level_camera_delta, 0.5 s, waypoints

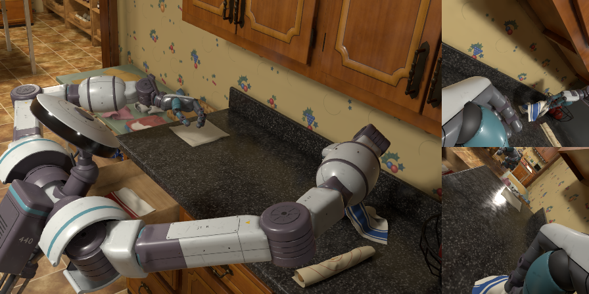R 418 861 1423, 16 96 21, -50 -11 86, 0, tips 18 45 153, 30 54 152, 6 64 156. L -54 828 1723, 36 28 -89, -93 0 -38, 24, tips 21 -36 153, 30 -81 154, 6 -80 154. Base. Camera 1957, 3 47 88, 100 -6 0

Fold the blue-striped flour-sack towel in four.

R464476510503505502500t504517495i500496498m501492496 L499501500500500500501t500500500i499500500m500500500 B499500500
